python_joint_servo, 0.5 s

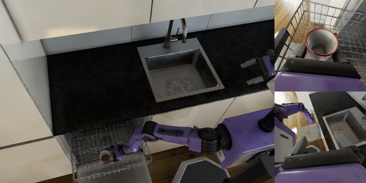R joints 141 71 80 134 123 61 -33, 336 -65 1241, 18 79 -59, 98 -19 5, 94. L joints 59 50 25 58 25 58 154, 295 717 618, 2 86 -52, 100 -2 0, 78. Torso joints 754. Camera -238 711 2191, 52 -18 -83, -26 -97 4
right.servo_j([2.453, 1.247, 1.388, 2.340, 2.142, 1.070, -0.580])
right.gripper.move(0.094)
left.servo_j([1.038, 0.866, 0.441, 1.015, 0.440, 1.009, 2.687])
left.gripper.move(0.078)
torso.move(0.754)

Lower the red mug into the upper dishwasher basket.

right.servo_j([2.452, 1.241, 1.387, 2.338, 2.142, 1.067, -0.577])
left.servo_j([0.990, 0.844, 0.462, 0.959, 0.466, 0.987, 2.687])
left.gripper.move(0.068)
